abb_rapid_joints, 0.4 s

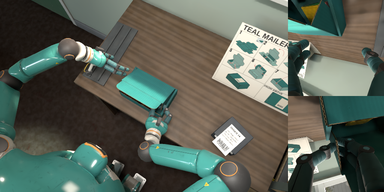R joints 89 51 -112 132 -1 -78 40, 464 -99 105, 84 20 -50, -13 98 17, 0, tips 0 -7 144, 12 6 146, -12 7 147. L joints 51 54 -29 109 -109 75 124, 523 153 176, 39 -45 -80, 36 88 -32, 104, tips 0 61 146, 12 -60 147, -12 -60 147. Torso joints 483. Base. Camera 244 -221 1042, 23 22 -95, 50 -86 -8
T_ROB_R: MoveAbsJ [89.2,51.2,-111.7,131.8,-0.9,-77.6,40.0], vmax, fine, tool0;
T_ROB_R: g_MoveTo 0.0;
T_ROB_R: Set_thumb [0.0,-7.3,144.4];
T_ROB_R: Set_index [11.5,6.3,146.3];
T_ROB_R: Set_middle [-11.5,6.9,146.7];
T_ROB_L: MoveAbsJ [51.1,53.9,-28.9,108.5,-108.9,74.6,123.8], vmax, fine, tool0;
T_ROB_L: g_MoveTo 104.3;
T_ROB_L: Set_thumb [0.0,61.2,145.6];
T_ROB_L: Set_index [11.5,-60.0,147.0];
T_ROB_L: Set_middle [-11.5,-60.4,147.2];
Set_torso [482.7];
Set_base [0.0,0.0,0.0];

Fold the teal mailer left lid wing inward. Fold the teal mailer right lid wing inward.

T_ROB_R: MoveAbsJ [84.4,49.8,-114.3,130.1,-12.7,-80.9,41.5], vmax, fine, tool0;
T_ROB_R: Set_thumb [0.0,12.4,132.9];
T_ROB_R: Set_index [11.5,-8.5,138.5];
T_ROB_R: Set_middle [-11.5,-14.3,135.7];
T_ROB_L: MoveAbsJ [61.5,39.1,-31.5,76.7,-88.6,77.5,88.1], vmax, fine, tool0;
T_ROB_L: g_MoveTo 109.7;
T_ROB_L: Set_thumb [0.0,63.7,145.6];
T_ROB_L: Set_index [11.5,-62.0,146.7];
T_ROB_L: Set_middle [-11.5,-63.3,147.0];
